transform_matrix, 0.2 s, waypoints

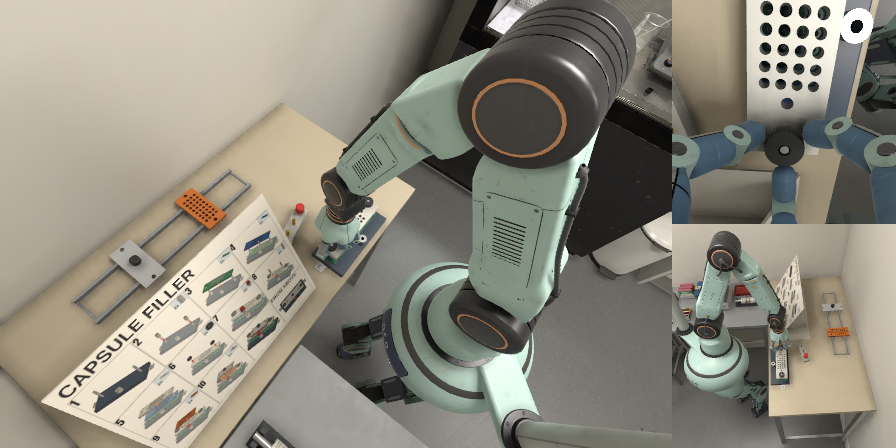R 191 -231 78, 0 0 -100, -31 95 0, 31, tips 0 -23 147, 21 12 147, -20 12 147. Base. Camera 335 93 812, -19 -45 -87, -98 17 13
matrix: -0.951 -0.309 0.001 0.191 -0.309 0.951 -0.003 -0.231 0.000 -0.003 -1.000 0.078; gripper: 0.031; thumb: 0.000 -0.023 0.147; index: 0.021 0.012 0.147; middle: -0.020 0.012 0.147
base: 0.000 0.000 0.000

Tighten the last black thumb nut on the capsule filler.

matrix: -0.952 -0.306 0.000 0.191 -0.306 0.952 -0.001 -0.230 0.000 -0.001 -1.000 0.078; thumb: 0.000 -0.024 0.147
